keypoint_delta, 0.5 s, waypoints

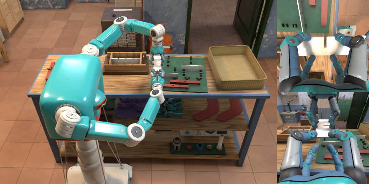R 76 1029 1361, 5 -1 100, 70 71 -3, 36, tips 0 -25 123, 24 0 123, 0 24 123, -24 0 123. L 81 1021 1472, 0 100 1, 64 1 -77, 64, tips 0 42 123, 41 0 123, 0 -35 123, -33 0 123. Base. Camera 1240, -2 65 76, 100 4 0

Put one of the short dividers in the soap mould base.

R504503530506504499499497499t500502500i500500500m500500500r500500500 L500500500490499510509499488t500490498i478500495m500520494r520500493 B500500500
